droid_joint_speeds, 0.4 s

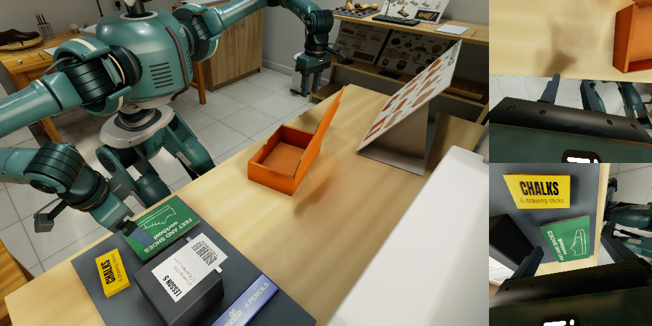R joints 109 106 -105 121 -77 87 -58, 298 -406 876, 7 30 -95, -97 26 1, 110. L joints 121 46 -120 99 -70 80 -162, 472 242 933, 0 -1 -100, -45 -89 1, 40. Torso joints 297. Base. Camera 678 -609 1339, -36 67 -64, 89 46 -1

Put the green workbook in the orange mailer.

[-0.10, 0.02, -0.11, -0.02, -0.09, -0.20, -0.02, 0.00, 0.00, 0.00, 0.00, 0.00, 0.00, 0.00, 0.00, 0.64, 0.000, 0.000, 0.000, 0.000]
